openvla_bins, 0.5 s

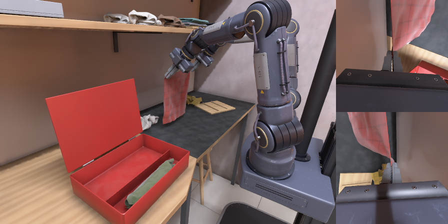R 142 -249 1097, -55 57 62, -62 -77 16, 2. L 1 -175 904, -62 59 51, 56 79 -24, 2. Base. Camera 471, 2 -93 -38

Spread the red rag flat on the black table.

122 143 138 131 126 133 4 122 143 138 132 128 134 13 128 128 128
